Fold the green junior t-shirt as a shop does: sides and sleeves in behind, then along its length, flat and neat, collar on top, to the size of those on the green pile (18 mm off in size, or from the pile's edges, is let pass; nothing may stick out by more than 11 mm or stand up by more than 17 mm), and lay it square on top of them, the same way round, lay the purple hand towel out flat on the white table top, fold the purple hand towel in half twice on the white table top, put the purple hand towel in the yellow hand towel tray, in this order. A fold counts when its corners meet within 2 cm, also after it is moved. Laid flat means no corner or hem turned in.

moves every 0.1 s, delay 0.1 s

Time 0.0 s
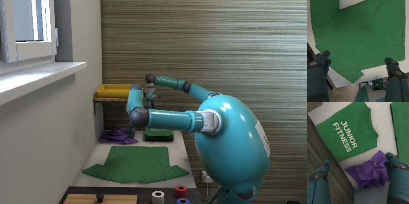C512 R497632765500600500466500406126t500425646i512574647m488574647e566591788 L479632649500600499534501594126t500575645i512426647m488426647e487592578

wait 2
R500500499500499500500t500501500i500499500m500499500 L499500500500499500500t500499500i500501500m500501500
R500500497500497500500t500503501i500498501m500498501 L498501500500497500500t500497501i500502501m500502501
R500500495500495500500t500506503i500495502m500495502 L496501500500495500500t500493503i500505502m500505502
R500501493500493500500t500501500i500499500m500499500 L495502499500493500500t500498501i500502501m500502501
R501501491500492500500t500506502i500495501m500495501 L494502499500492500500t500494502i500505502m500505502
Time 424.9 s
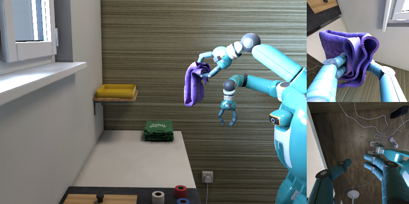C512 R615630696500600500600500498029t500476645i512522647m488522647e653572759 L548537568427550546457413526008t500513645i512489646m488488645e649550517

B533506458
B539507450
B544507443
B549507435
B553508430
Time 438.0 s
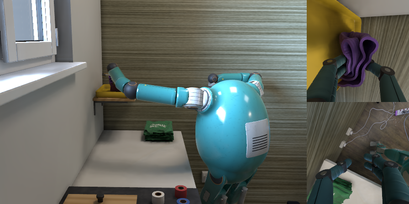C512 R606631771500600500556500417029t500476645i512522647m488522647e680573776 L440576762500543591500409543007t500513645i512489646m488488646e474573646

L499507488495500500500m500506498
L499508488495500500500
L500507489495501500500
L500506491496500500500
L499506492496500501500
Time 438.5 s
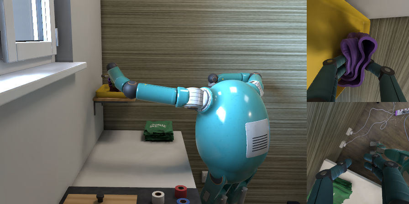C512 R606631771500600500556500417029t500476645i512522647m488522647e680573776 L440580755500551586500414551007t500513645i512489646m488488646e474571642

L499505494497500501500
L500503496498500500500
L500503497
L500501498499500500500
hold
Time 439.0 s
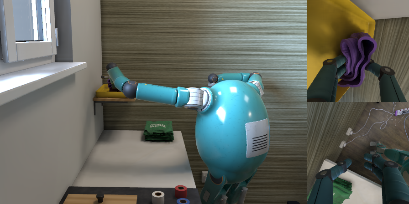C512 R606631771500600500556500417029t500476645i512522647m488522647e680573776 L439582752500555583500417555007t500513644i512489646m488488646e474571640

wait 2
L500500500
hold
L500500499
L500501499
L500501498499500500500
L500502496
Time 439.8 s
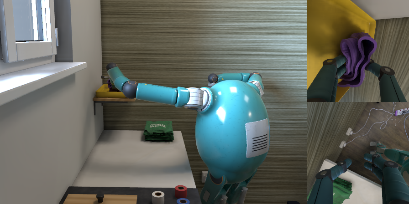C512 R606631771500600500556500417029t500476645i512522647m488522647e680573776 L439583751500556583500417556007t500513644i512489646m488488646e474571640

L500502495498500500500
L500503496
L500503496498500500500
L501504496497500500500
L501504497497501500500
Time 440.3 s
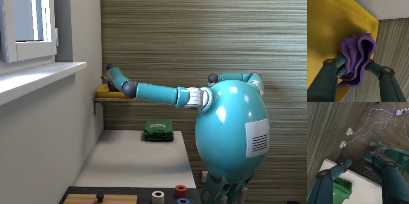C512 R606631771500600500556500417029t500476645i512522647m488522647e680573776 L439584749500558581500419558007t500512644i512489646m488488646e474570638

L500505498497501500500
L500505499497500500500
L500505500497500500500
L501505502497500500500t500493497
L500505503497500500500
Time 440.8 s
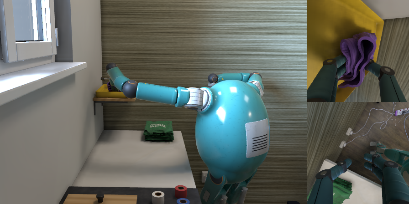C512 R606631771500600500556500417029t500476645i512522647m488522647e680573776 L440587748500563578500422563007t500512644i512488646m488488646e474570639

L500505503497500500500
L500505503497500500500
L500504503497500500500
L500503504497500500500
L500503505
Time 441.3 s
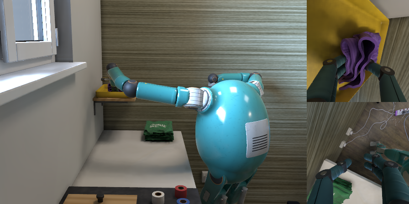C512 R606631771500600500556500417029t500476645i512522647m488522647e680573776 L440590749500567574500426567007t500512644i512488646m488488646e474570643

L500502505498500500500
L500501505
L500501504
L500501502499500500500
L500501501
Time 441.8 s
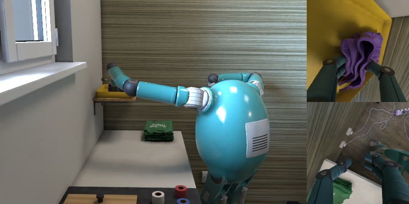C512 R606631771500600500556500417029t500476645i512522647m488522647e680573776 L440591752500569572500428569007t500512644i512488646m488488646e475569647

hold
L500502500
L500502500
L500502500
L500502500
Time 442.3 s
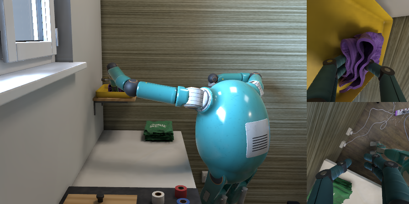C512 R606631771500600500556500417029t500476645i512522647m488522647e680573776 L439591752501570572500428570007t500512644i512488646m488488646e475570647

L500502500
hold
L500502501
hold
L500502500
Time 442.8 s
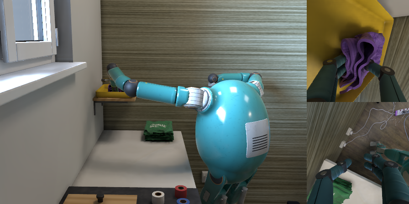C512 R606631771500600500556500417029t500476645i512522647m488522647e680573776 L440592752501570572500428570007t500512644i512488646m488488646e475570647

L500502500
L500502500
L500500500
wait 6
Lt500495498i500506498m500506498
Lt500498500i500502499m500502499
L500500500499499501500t500502501i500499500m500499500
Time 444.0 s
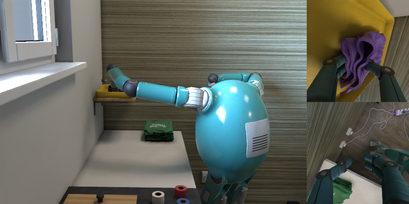C512 R606631771500600500556500417029t500476645i512522647m488522647e680573776 L440593752501570572500428570007t500512644i512488646m488488646e475570647

L500499500498499501500t500503501i500498500m500498500
L500498500496500501500t500503501i500498500
L500498500496500501500t500503501i500498500m500499500
L500498499495500501500t500503501m500499500
L500499498494499501500t500503501i500498500m500498500
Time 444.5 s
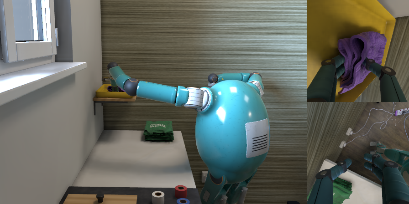C512 R606631771500600500556500417029t500476645i512522647m488522647e680573776 L440592752499573568501432573014t500516645i512484647m488485647e475568649

L500499499494499502500i500499500
L500500500494500502500t500503500
L500500500494500502500t500501500
L500500500495500502500i500499500m500499500
L501500499495500502500
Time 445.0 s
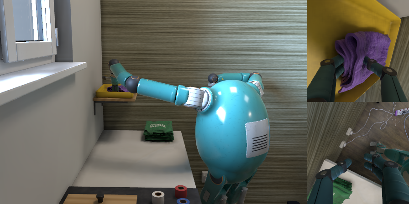C512 R606631771500600500556500417029t500476645i512522647m488522647e680573776 L439592751496580560502440580019t500519646i512483647m488483647e477565653

L500500499494499502500
L500500499494499502500t500501500i500498500m500498500
L500500500494500502500i500499500m500499500
L500500500494500502500t500503500i500497500m500497500
L501501499494499501500t500500499i500500499m500500499
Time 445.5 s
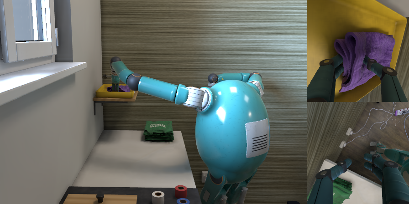C512 R606631771500600500556500417029t500476645i512522647m488522647e680573776 L439592750493585551504449586021t500520646i512481647m488481647e478563658

L500500498494499501500t500503499i500497499m500497499
L500500499494500502500t500501500i500499500m500499500
L500500499494500502500t500505500i500495500m500494500
L500500498494499502500t500502500i500498500m500498500
L500499497495499502500t500506500i500494500m500494500
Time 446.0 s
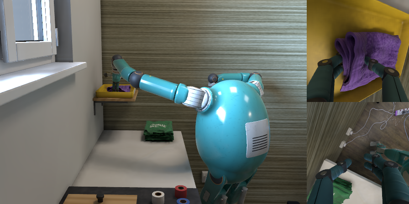C512 R606631771500600500556500417029t500476645i512522647m488522647e680573776 L439592749490591540504460592029t500523646i512478647m488478646e481560664

L500499498495499502500t500502500i500498500m500498500
L500501498496500501500t500505500i500495500m500495500
L501500499497500501500t500502500i500498500m500498500
L500500499t500503500i500497500m500497500
L500500499499500501500
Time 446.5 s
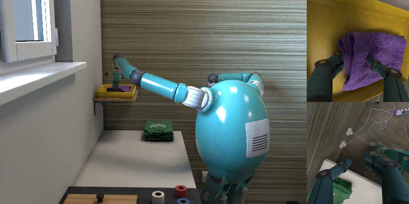C512 R606631771500600500556500417029t500476645i512522647m488522647e680573776 L440592748487593533504467594039t500529646i512473647m488473646e483558666

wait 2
Lt500501500i500499500m500499500
Lm500498500
Lt500501500i500498500m500497500
L500500499499500500500t500502500i500498500m500496501
L500500498498499500500
L500500498498499500500t500503500i500497500m500494501
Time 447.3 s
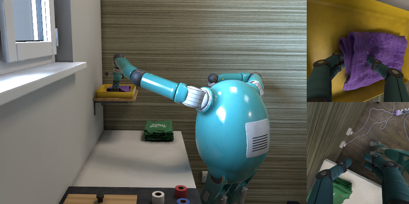C512 R606631771500600500556500417029t500476645i512522647m488522647e680573776 L439592748486594532504468595043t500531646i512470647m488471646e483558667

L500501498498500500500t500501500i500499500m500495500
L500501498497500501500t500504500i500496500m500491500
L500500498497500501500t500501500i500499500m500493500
L500500498498500500500t500505500i500495500m500489500
L500500498498500500500t500502500i500498500m500493500
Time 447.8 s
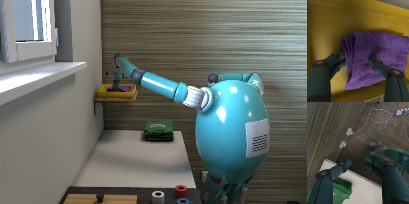C512 R606631771500600500556500417029t500476645i512522647m488522647e680573776 L440592746486595528504473596051t500534646i512467647m488465646e484557668

L500501498498499501500t500505500i500494500m500489500
L499501498498499501500t500502500i500498500m500492500
L499501498t500504500i500496500m500490500
L500501499499500500500
hold
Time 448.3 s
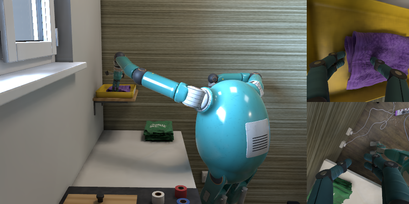C512 R606631771500600500556500417029t500476645i512522647m488522647e680573776 L440591745485596524503476597062t500539645i512462647m488458646e485557669

Lm500495501
Lm500497501
hold
Lm500498501
L499501500m500499501
L499499500m500499501
L500497500m500500501
L500494500502501500500
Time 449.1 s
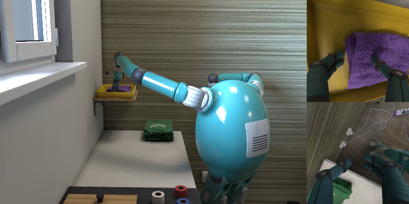C512 R606631771500600500556500417029t500476645i512522647m488522647e680573776 L439591745485596524503477597064t500540645i512461647m488457647e485556670

L500490500502501499500m500502500
L500488500502501499500t500501500i500499500m500503499
L501487501502501499500
L501487500503500499500t500502500i500498500m500501500
L502488498505500499500
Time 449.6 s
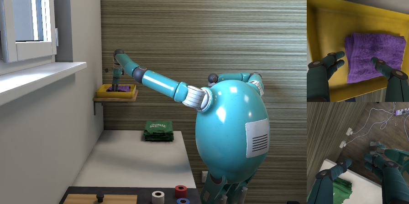C512 R606631771500600500556500417029t500476645i512522647m488522647e680572776 L440586745486595527504473596064t500541645i512461647m488460647e486554670

L503489496508501498500i500498500m500499500
L504491494509501498500t500501500m500499500
L506492492509501498500t500502500i500498500m500498500
L508491491509501497500
L509492490508501497500
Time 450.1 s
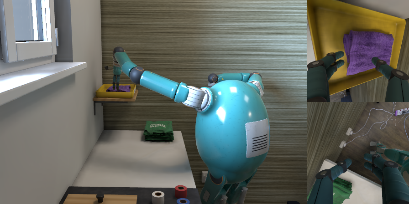C512 R606631771500600500556500417029t500476645i512522647m488522647e680573776 L442580743489591540504460592067t500543645i512459647m488459647e481555659

L510494490509501498500t500501500i500498500m500498500
L510495490509501498500t500502500
L509496490509501497500i500498500
L509496492509501497500m500498500
L508497492509501498500t500501500i500498500
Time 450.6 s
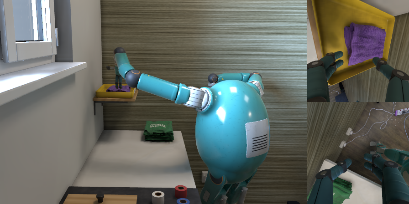C512 R606631771500600500556500417029t500476645i512522647m488522647e680573776 L448576738494583556503444583072t500545645i512456647m488456647e476558640

L509497492508501498500t500502500m500498500
L509497492508500498500i500498500
L509497492509500498500t500502500m500498500
L509498492509501497500i500498500
L509499492508501497500t500502500i500498500m500498500
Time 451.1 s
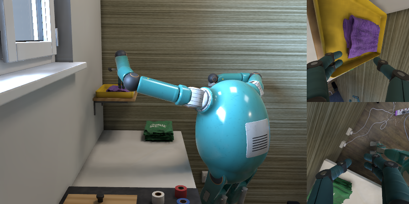C512 R606631771500600500556500417029t500476645i512522647m488522647e680573776 L452574734496573568502432574075t500547645i512454647m488455647e476559629

L508499493507500498500
L507500493506500499500
L506500495505501499500i500499500
L505500496505501499500
L503500498503500499500
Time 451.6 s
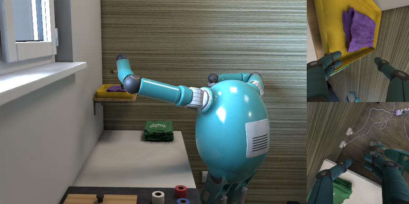C512 R606631771500600500556500417029t500476645i512522647m488522647e680573776 L457574731499564577501423564079t500549646i512453647m488453647e477560618

L502500499502500499500
L501500499
hold
hold
hold
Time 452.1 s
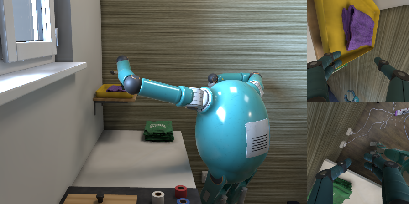C512 R606631771500600500556500417029t500476645i512522647m488522647e680573776 L458574730500561579500421561079t500549646i512452647m488453647e478560616

L500500501500499499500
hold
L500500500499498498500
L500500500499497497500
L499499501499497496500
L499500501499496495500
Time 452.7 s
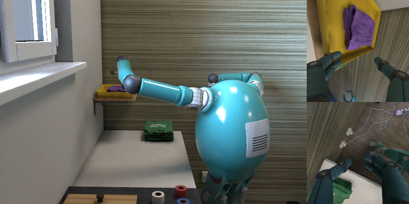C512 R606631771500600500556500417029t500476645i512522647m488522647e680573776 L458574730500562579496421562079t500549646i512452647m488453647e478560616

L499500501499495495500
L499499501499495494500
L499499501499494493500
L499499501499493493500
L499499501499493492500t500499500i500501500
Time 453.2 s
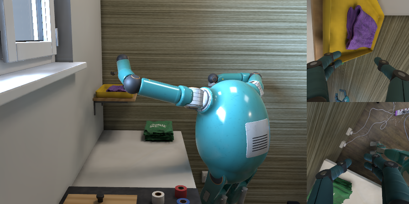C512 R606631771500600500556500417029t500476645i512522647m488522647e680573776 L457573731499563577481424562079t500549646i512452647m488453647e477560618

L499499502499492491500
L499499502498491490500
L499499502498491489500
L498499502498490489500
L498499502498489488500t500496500i500503500m500503500
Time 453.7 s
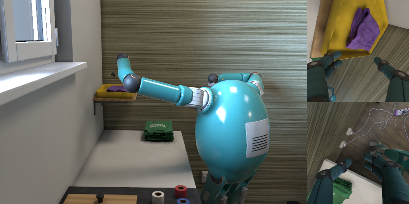C512 R606631771500600500556500417029t500476645i512522647m488522647e680573776 L456573732498566575456432559078t500548646i512453647m488453647e477559620

L498499502498489487500t500501500i500500499m500499500
L498499503498489487500t500497500i500503500m500503500
L498499503498488486500t500501500i500501500m500500499
L498499503498488486500i500500501m500501500
L497500503498488487500t500501500
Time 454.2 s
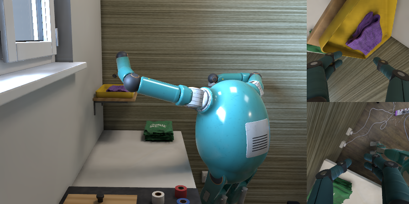C512 R606631771500600500556500417029t500476645i512522647m488522647e680573776 L455572733499568573432446549074t500546646i512455646m488455647e476559624

L497500503498488487500i500499500
L497500502498488487500
L498500503498488487500t500496500i500503500m500503500
L498500503497487488500t500499500i500501500m500501500
L498500503497486488500
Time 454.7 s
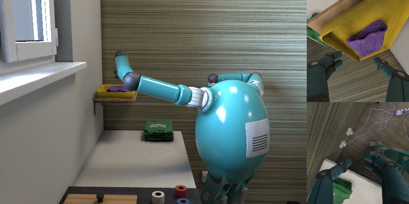C512 R606631771500600500556500417029t500476645i512522647m488522647e680573776 L454572734500571570411468532075t500546646i512455647m488455647e476558627

L497500503498486488500
L497501503497487489500
L497501503497487489500
L497501504498486488500e501494508
L497502504497486488500t500499500m500501500
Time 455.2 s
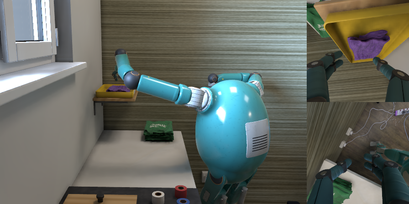C512 R606631771500600500556500417029t500476645i512522647m488522647e680573776 L452573736498575566401490509073t500546646i512456647m488456647e476557632

L497501503497487489500i500501500
L497502503498488489500
L498501502499492493500
hold
hold
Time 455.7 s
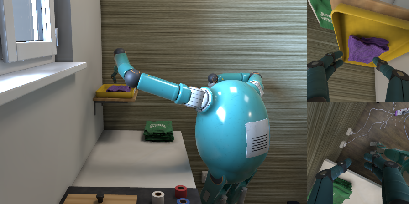C512 R606631771500600500556500417029t500476645i512522647m488522647e680573776 L451573738498578563401509486072t500545646i512456647m488456647e477555636

hold
L498501501499494495500
L497501502498489490500
L497502503497487489500
L497502504497486489500
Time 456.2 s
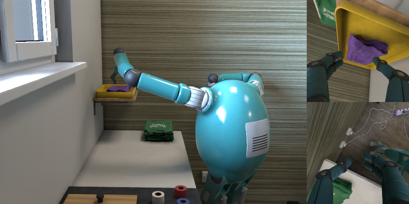C512 R606631771500600500556500417029t500476645i512522647m488522647e680573776 L450574738499579561405518475072t500545646i512456647m488456647e477555637

L497502504498486489500
L497502503498486489500
L497502503497486489500t500496500i500503500m500503500
L498502504497486490500t500499500i500500499m500500499
L498503504498485491500t500496500i500503500m500503500
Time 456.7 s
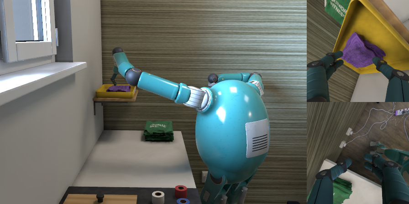C512 R606631771500600500556500417029t500476645i512522647m488522647e680573776 L448575740500582557421534450069t500543646i512457647m488457647e477554642

L497504504498485491500t500501500i500501500m500501500
L496504504498486491500m500501500
L497504504498486491500t500501500m500499500
L498504504498485491500i500499500
L498504503498485491500i500500499m500499500
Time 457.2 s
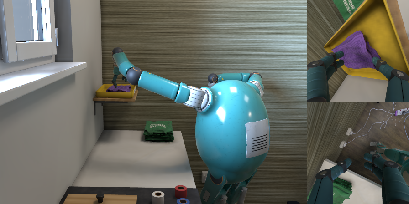C512 R606631771500600500556500417029t500476645i512522647m488522647e680573776 L447577742498585553447545428068t500543646i512458647m488458647e478554648

L497504503497485490500i500501500m500501500
L498505503497486490500i500501500m500501500
L498505503498486491500
L498505503498486491500t500499500
L499505502498488492500
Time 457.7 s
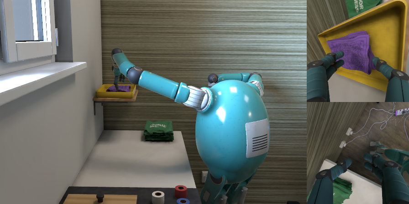C512 R606631771500600500556500417029t500476645i512522647m488522647e680573776 L446580743499587550475548416067t500543646i512459646m488459647e479553651

L499506501498491494500
L499507501499493497500
L499507501500496498500
L499506500500497498500
L500506501500497498500
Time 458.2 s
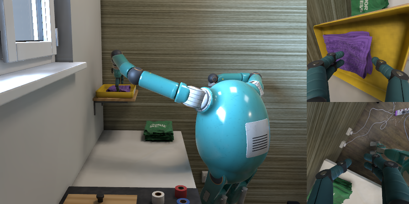C512 R606631771500600500556500417029t500476645i512522647m488522647e680573776 L445583744500588548491548413067t500542646i512459646m488459647e479554653

L500506501499497499500
L500506501499498499500t500499500i500501500m500501500
L500505501500498499500i500501500
L500505500500498499500i500501500
L500504499500498499500i500499500
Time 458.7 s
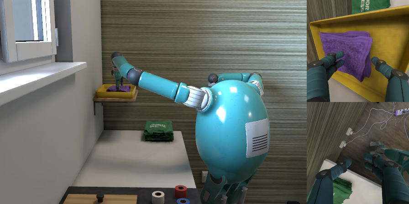C512 R606631771500600500556500417029t500476645i512522647m488522647e680573776 L445586744500588547496547412065t500542646i512460647m488459647e479555653

L499504500i500499500
L499504500500499499500
L500503500
L500502500500499500500
L500501500500499500500
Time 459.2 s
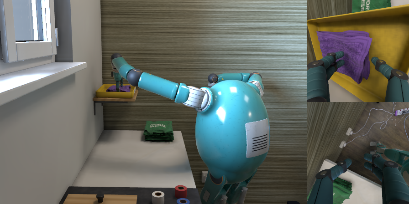C512 R606631771500600500556500417029t500476645i512522647m488522647e680573776 L445588744500588547499547412066t500542646i512459646m488459647e479556653

L500501500
hold
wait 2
L501501500499500500500
L501501501498500499500
L501501502498500499500
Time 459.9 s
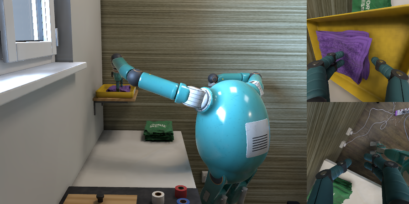C512 R606631771500600500556500417029t500476645i512522647m488522647e680573776 L445589744500588547500547412066t500542646i512459646m488459647e479556653

L502501502497500500500
L502502501497499500500
L501501501497499500500
L501501501
hold
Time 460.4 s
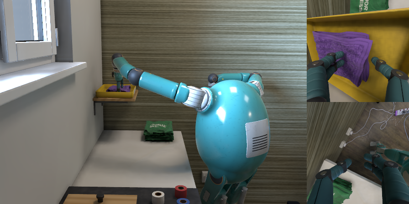C512 R606631771500600500556500417029t500476645i512522647m488522647e680573776 L446589745500591542501542409065t500542646i512459646m488459647e480556657

L500501500
hold
L500501500
L500502500
hold
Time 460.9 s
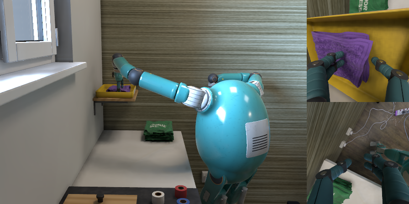C512 R606631771500600500556500417029t500476645i512522647m488522647e680573776 L446590745500591542501542409065t500542646i512459646m488459647e480556657

L500500500
hold
hold
Lt500501500
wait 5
L500500501
L500500502
L500500503501500500500
L500500504
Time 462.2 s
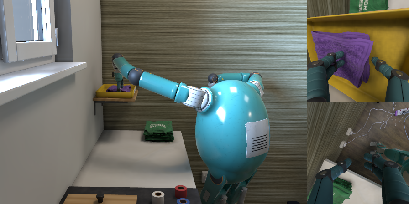C512 R606631771500600500556500417029t500476645i512522647m488522647e680573776 L446590746500591542501542409066t500542645i512459646m488459647e480556657

L500500504
L500500504
L500500503501501500500
L500500503
L500500503
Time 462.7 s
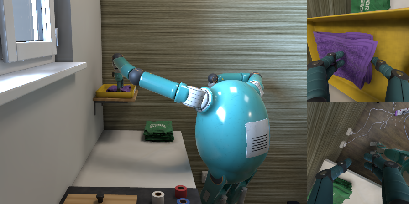C512 R606631771500600500556500417029t500476645i512522647m488522647e680573776 L446590747500590543500543410066t500542645i512459646m488459647e480556659

L500500504
L499500503501500500500
hold
L500500500
hold
